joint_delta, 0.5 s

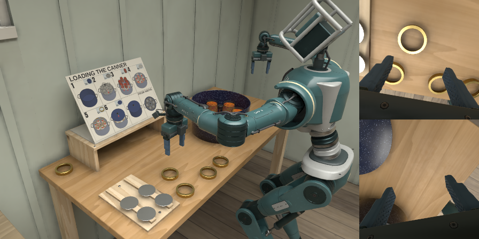R joints 116 69 -102 95 -80 102 -105, 440 -401 250, -1 0 -100, -75 -66 1, 80. L joints 112 84 -114 103 92 -88 19, 390 455 137, -1 0 -100, 0 -100 0, 79. Torso joints 308. Base. Camera -249 1210 765, 56 -69 -45, -77 -64 1

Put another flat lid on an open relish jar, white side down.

L413504499252512582250500 B500500500
